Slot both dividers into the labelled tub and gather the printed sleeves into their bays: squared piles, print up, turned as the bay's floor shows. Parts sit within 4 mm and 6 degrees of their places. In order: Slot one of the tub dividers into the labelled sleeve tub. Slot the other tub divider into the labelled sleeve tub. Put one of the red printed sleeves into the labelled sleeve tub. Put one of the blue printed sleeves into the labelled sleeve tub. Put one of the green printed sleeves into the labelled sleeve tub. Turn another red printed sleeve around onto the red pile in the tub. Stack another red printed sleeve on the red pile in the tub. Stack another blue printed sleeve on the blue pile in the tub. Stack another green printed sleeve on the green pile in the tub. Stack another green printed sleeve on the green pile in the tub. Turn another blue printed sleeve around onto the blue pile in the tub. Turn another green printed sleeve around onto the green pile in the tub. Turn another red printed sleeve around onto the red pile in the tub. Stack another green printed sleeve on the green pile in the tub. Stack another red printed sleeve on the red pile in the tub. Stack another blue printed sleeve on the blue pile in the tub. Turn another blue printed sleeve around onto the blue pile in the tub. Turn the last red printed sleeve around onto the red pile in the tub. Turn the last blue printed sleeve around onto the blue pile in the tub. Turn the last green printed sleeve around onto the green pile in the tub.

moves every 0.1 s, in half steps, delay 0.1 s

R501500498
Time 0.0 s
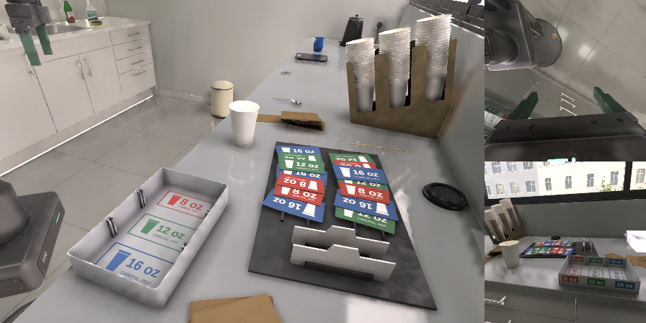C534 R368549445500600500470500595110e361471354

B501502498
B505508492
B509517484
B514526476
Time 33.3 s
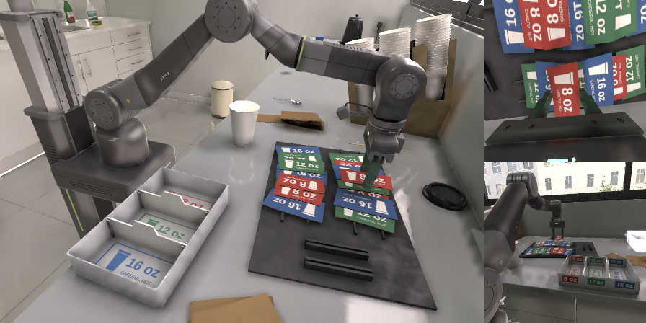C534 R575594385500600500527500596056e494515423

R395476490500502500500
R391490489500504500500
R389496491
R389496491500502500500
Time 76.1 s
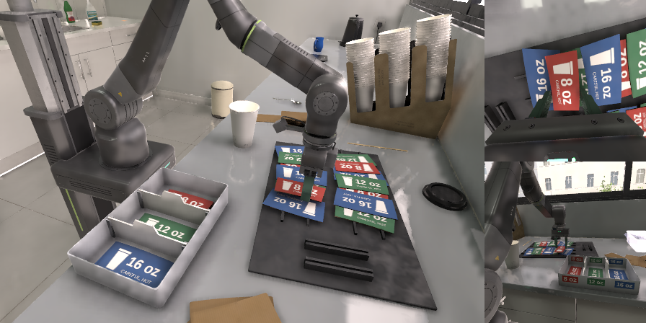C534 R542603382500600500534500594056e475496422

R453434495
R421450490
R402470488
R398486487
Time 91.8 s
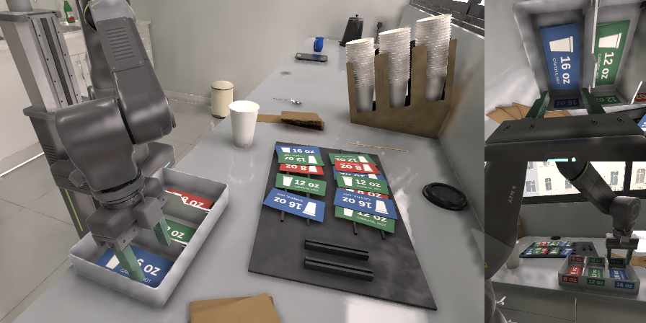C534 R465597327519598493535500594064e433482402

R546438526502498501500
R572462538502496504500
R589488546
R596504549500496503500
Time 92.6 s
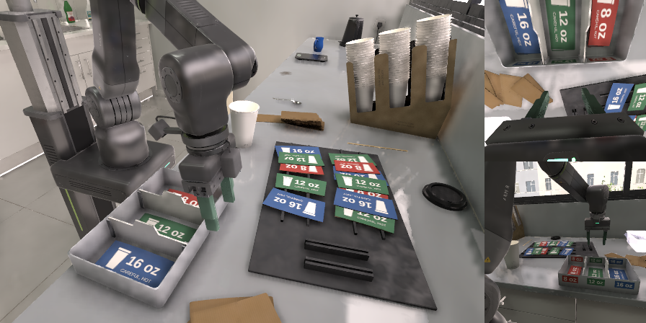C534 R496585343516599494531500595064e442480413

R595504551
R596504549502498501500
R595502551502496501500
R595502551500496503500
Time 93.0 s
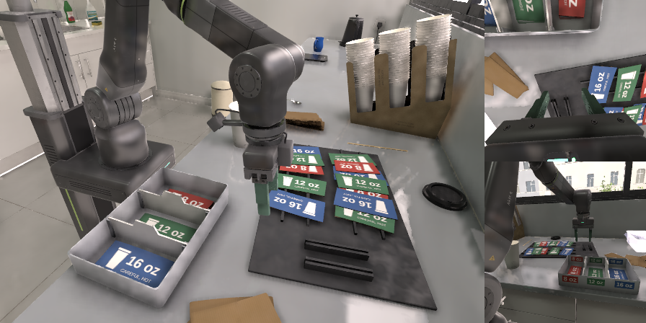C534 R515587353514599496530500595064e453484415

R595504551500496503500
R595504551502496501500
R595504551502496501500
R596502549502498501500
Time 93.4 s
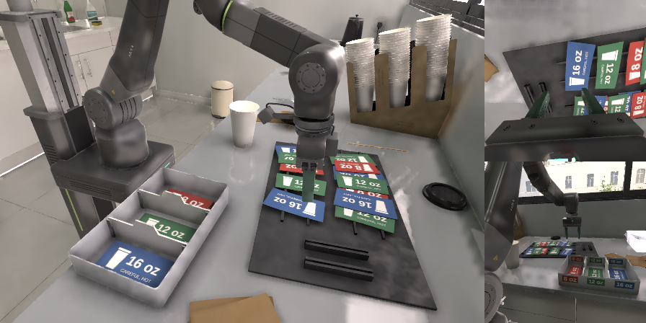C534 R539588365511599497527500596064e465490417

R596504549500498503503
R594504549500496503500
R594504549502496501500
R595502548502496501500
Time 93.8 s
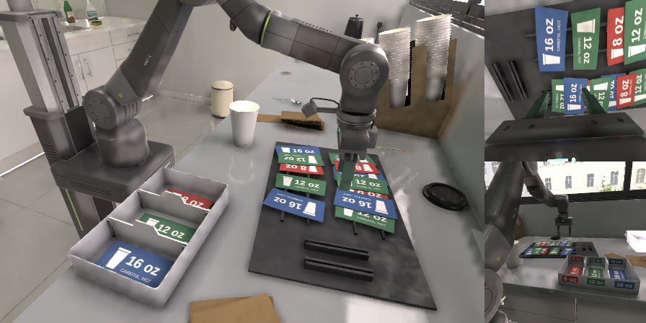C534 R558589374508600497525501597064e479500420

R596504549500496503500
R592510548500498503500
R586520546502498501500
R568534537502498501500
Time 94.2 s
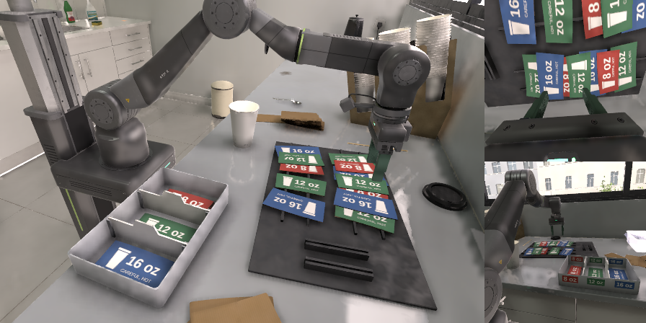C534 R582590386506600498522501598067e495516424

R544550522
R522552510
R507546503
R500528500
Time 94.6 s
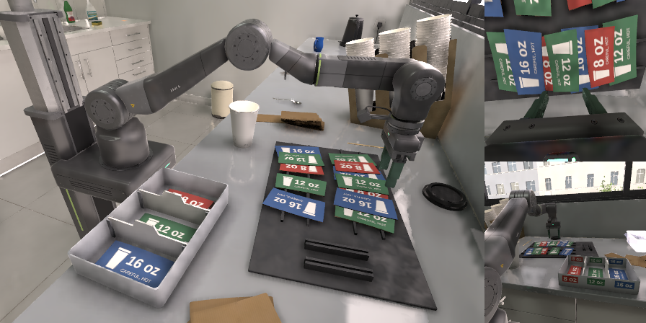C534 R593600392504600499521500598067e504531426

R497510500
hold
hold
hold
hold
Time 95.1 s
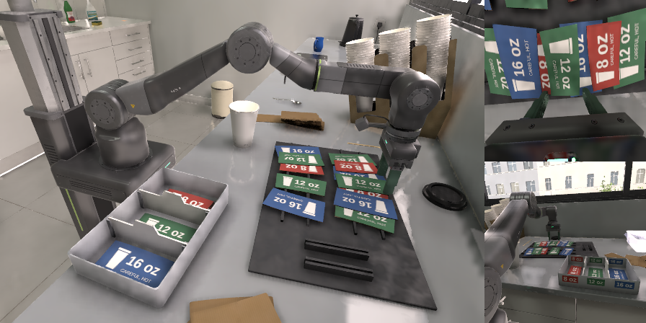C534 R594604392505600499521500598067e505532426

hold
R496498499
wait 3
R497506500500498500500
R497514500
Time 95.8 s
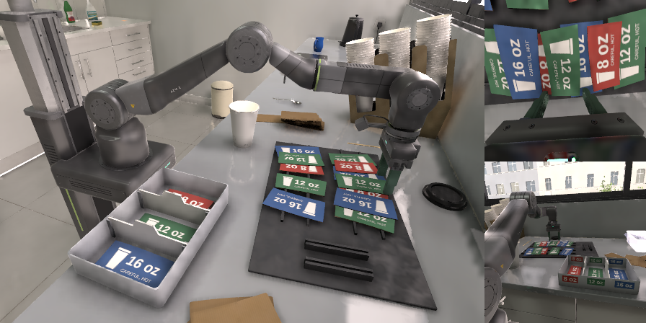C534 R593604392505600499521500598067e505532426

R497514500
R497510500
hold
R499500502
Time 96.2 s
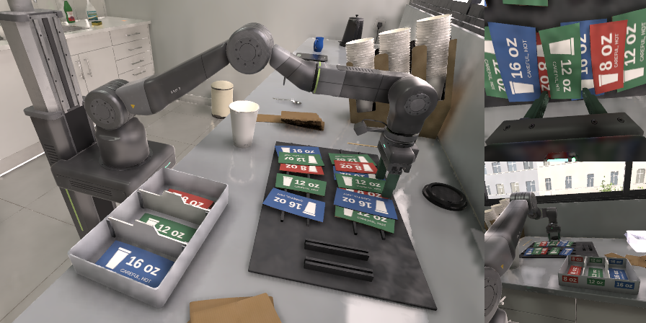C534 R593607392505600499520500598067e505533426

R499500502500500500497
hold
R497498500
R497496500500500500497
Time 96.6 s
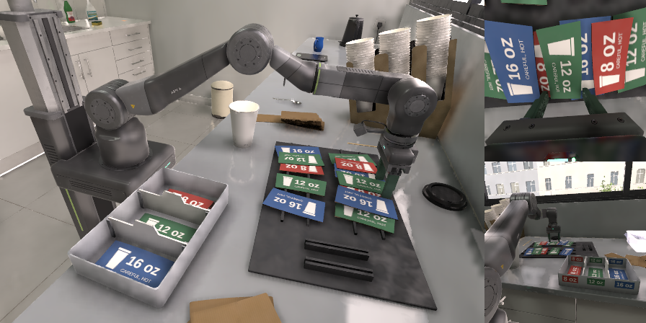C534 R593608392505600499520500598067e505533426

hold
R498498499501500498497
hold
R497498500
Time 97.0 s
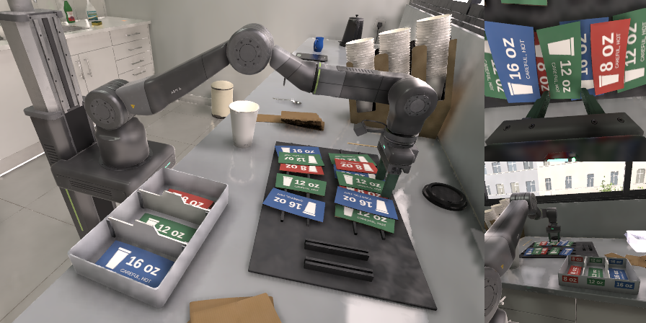C534 R593608392505600499520500598062e505533426

R497498500
R497486500
R497470500
R496446499498500499500
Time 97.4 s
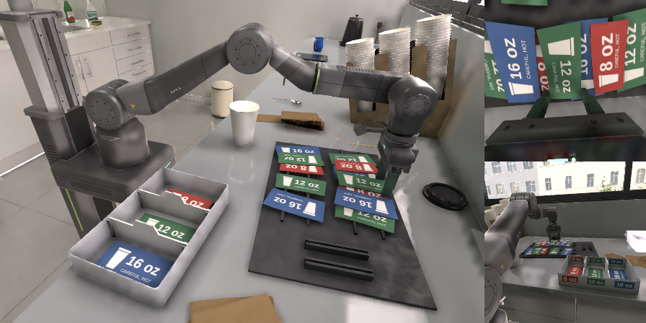C534 R593607392505600500520499598062e505532426

R491426498498502499500
R471416492500502497500
R445422482500504497500
R423446472498504496500
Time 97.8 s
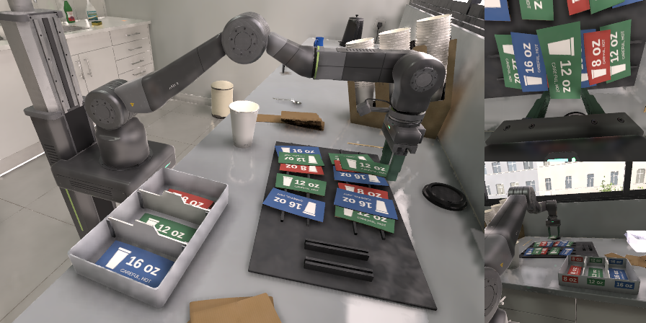C534 R591592391506600499521500598062e501525426

R410474469498502496500
R401488467498502496500
R399494466500504497500
R399496466500504497500
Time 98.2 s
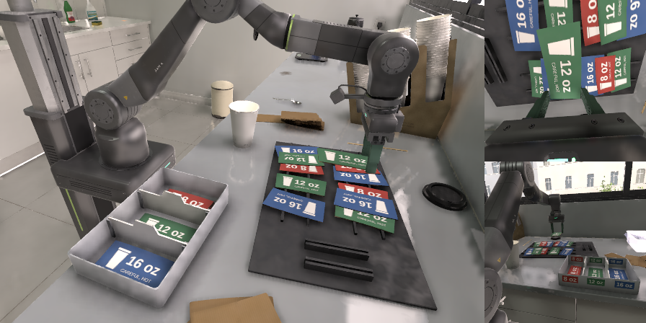C534 R572585384510599497523500597062e485504424

R399498466498504496500
R399496466498504496500
R401496464500504497500
R402496465500504497500
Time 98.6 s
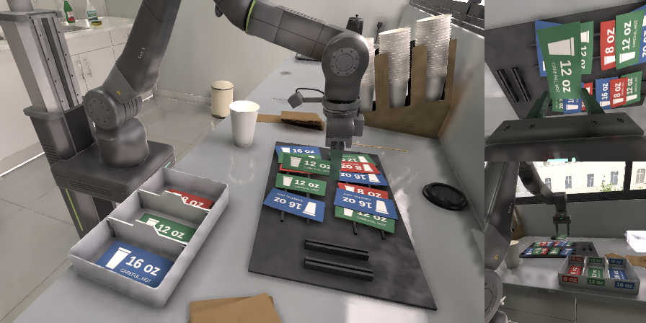C534 R553584378513599496526500597062e469491423

R401496467498502496500
R401496467498502496500
R399496466498504496500
R399496466
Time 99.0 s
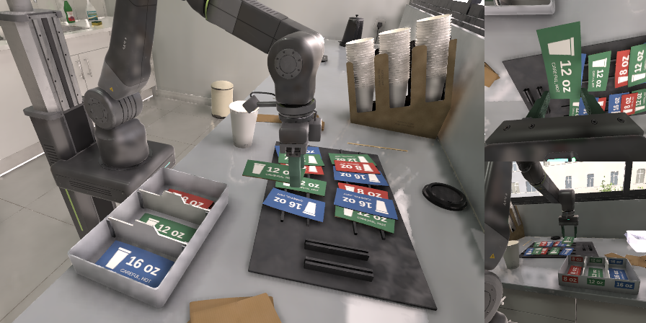C534 R531584370516599496528500596062e454483422

R401496467498504499500
R402498465498504496500
R401496467498504496500
R401496467497504497500
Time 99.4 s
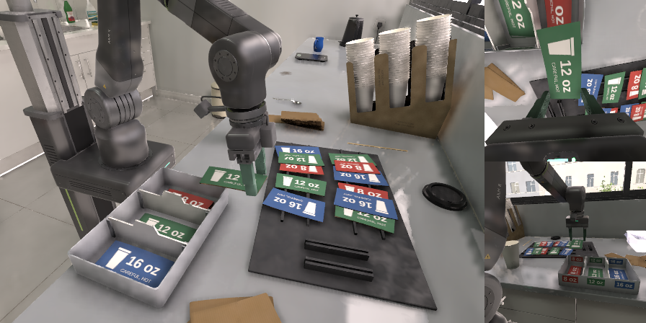C534 R507584361519598494531500595062e441478422

R401496467497504497500
R403498468500504497500
R407500469500502497500
R428512475498502499500
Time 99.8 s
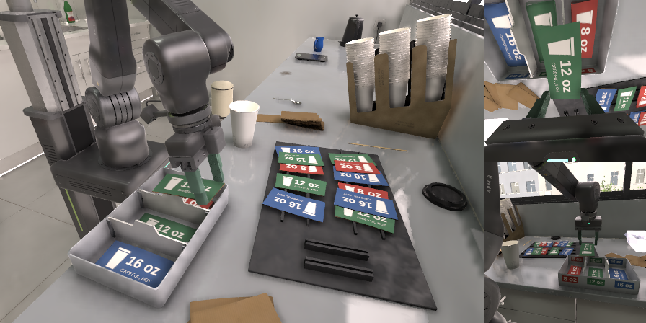C534 R488583354522597492534500594062e430475423

R451526484
R478538492
R491544498
R497540500
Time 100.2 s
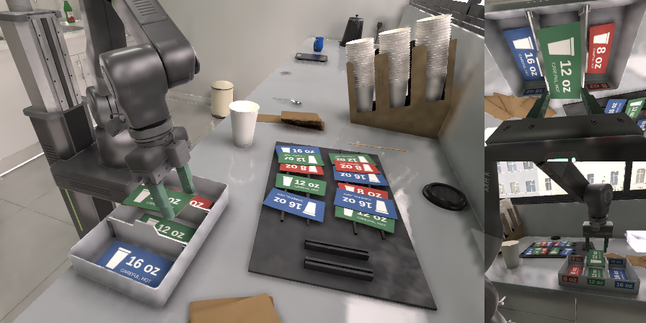C534 R474588349523597492535500594062e428475420

R499532502
R500518503498500499500
hold
hold
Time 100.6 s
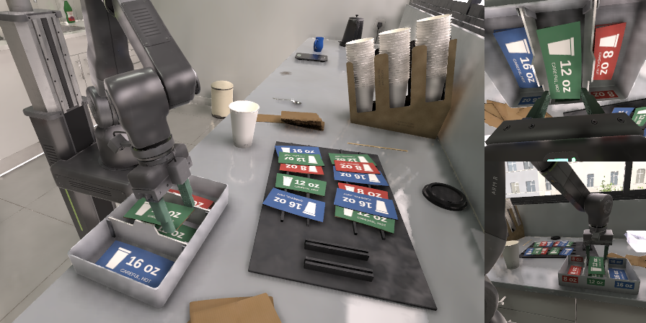C534 R473595348523597492535500594062e431476416

hold
hold
hold
R500500503
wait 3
R500508503498500490500
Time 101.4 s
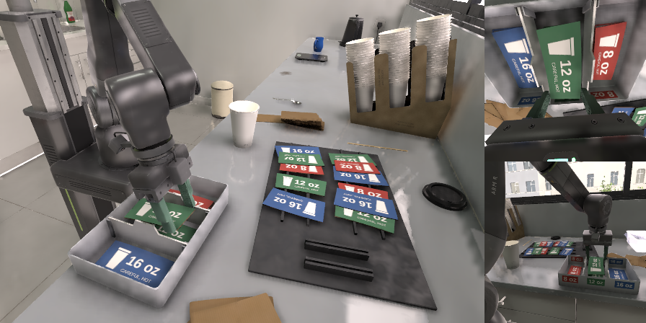C534 R474596349523597491535500594062e431476416

R500518503495500483500
R499526502494500488500
R499530502
R500524503
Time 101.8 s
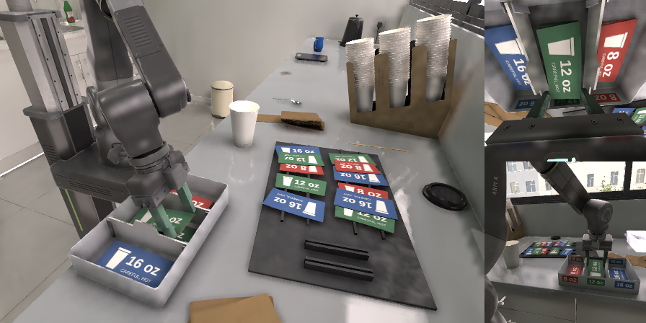C534 R474599349531595489535500594062e431477415

R499516502500500500504
hold
hold
hold
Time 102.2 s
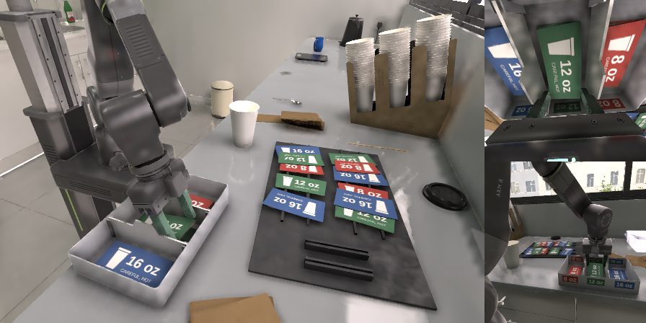C534 R474603349531594489535500594065e432478413

hold
hold
R500482503
R500462503
R499440502
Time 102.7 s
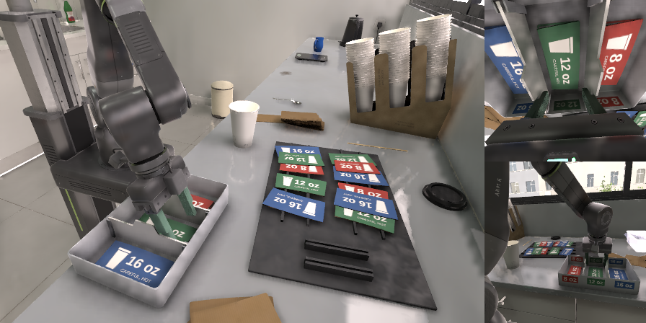C534 R474601349531594489535500594066e432477414

R503428503
R526432516502500504500
R552448528504498508500
R574474539504496511500
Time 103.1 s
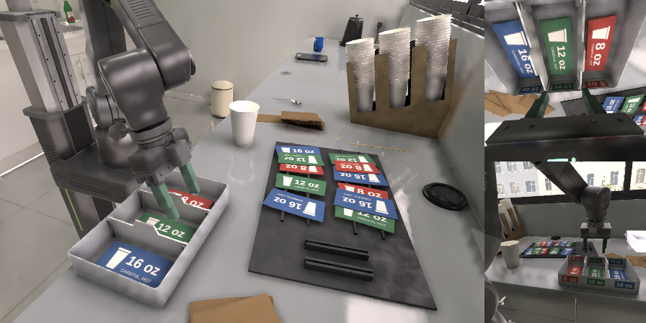C534 R476588350530595489535500594066e427474422

R588496547504496511500
R594508549502496510500
R594508549502496510500
R592506548504496511500
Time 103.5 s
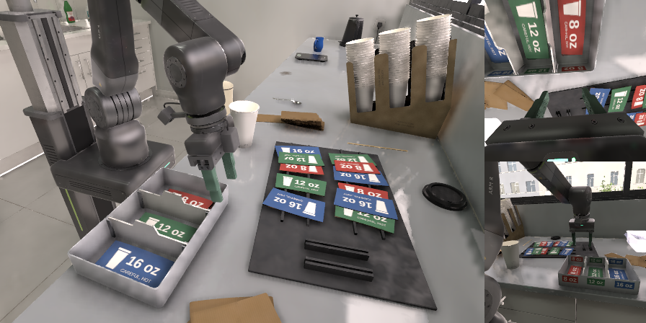C534 R494586359522597492532500595066e434475424

R591508550505496509500
R591508550504496508500
R591506550504496508500
R591506550502496510500
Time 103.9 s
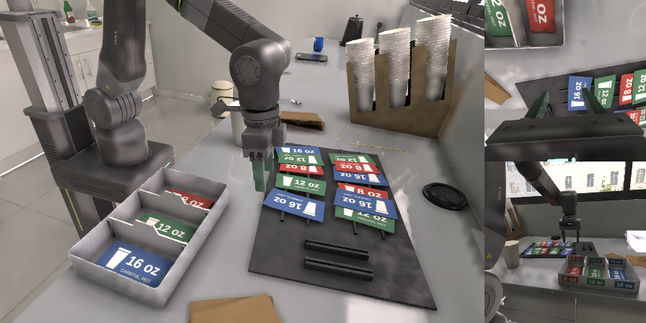C534 R517588372513599496529500596066e447479424

R592506548502496510500
R592506548504496508500
R589510548505496509500
R582520545502496510500
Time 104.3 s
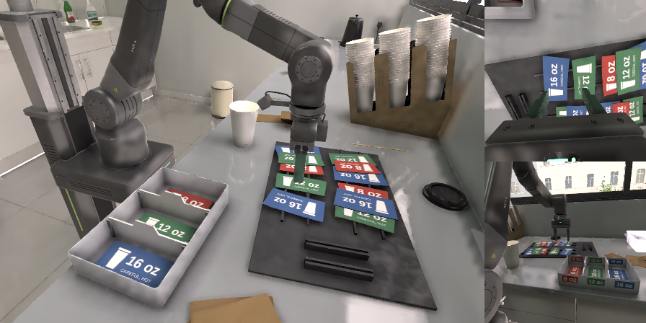C534 R538589382505600498526500596066e462486425

R573530540502498507500
R552544528502498504500
R529554515
R512550507
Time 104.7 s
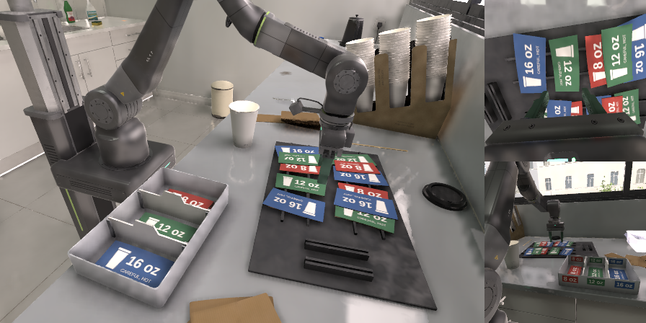C534 R552598390499600500525500597066e477496426

R502540504
R499522502
hold
hold
